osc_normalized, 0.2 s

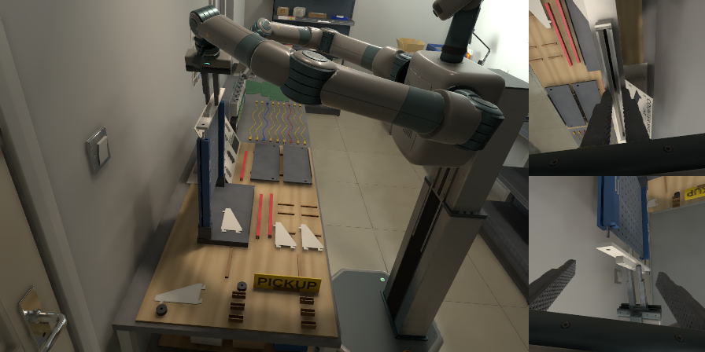R 713 -221 501, 38 80 -47, -87 48 13, 126. L 749 -27 466, -1 -34 -94, 100 -2 0, 16. Base. Camera 587 1045 861, -2 -85 -53, -100 -2 7

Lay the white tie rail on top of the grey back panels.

[0.000, 0.000, 0.000, 0.000, 0.000, 0.000, -0.97, 0.000, 0.002, -0.020, 0.000, 0.000, 0.000, 0.99, 0.000, 0.000, 0.000]
